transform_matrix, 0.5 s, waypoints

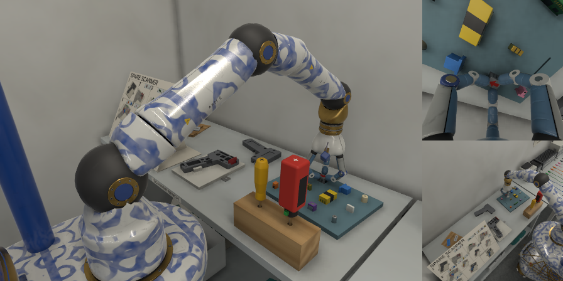R 644 -50 826, 0 1 -100, 9 100 1, 20, tips 0 -15 133, 17 10 133, -17 10 133. Base. Camera -70 -424 1303, 57 71 -42, 77 -64 -5
matrix: -0.996 0.086 0.004 0.644 0.086 0.996 0.014 -0.050 -0.002 0.015 -1.000 0.826; gripper: 0.020; thumb: 0.000 -0.015 0.133; index: 0.017 0.010 0.133; middle: -0.017 0.010 0.133
base: 0.000 0.000 0.000

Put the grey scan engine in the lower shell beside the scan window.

matrix: -0.996 0.086 0.003 0.645 0.086 0.996 0.015 -0.049 -0.002 0.015 -1.000 0.839; gripper: 0.004; thumb: 0.000 -0.012 0.130; index: 0.010 0.006 0.129; middle: -0.010 0.006 0.130
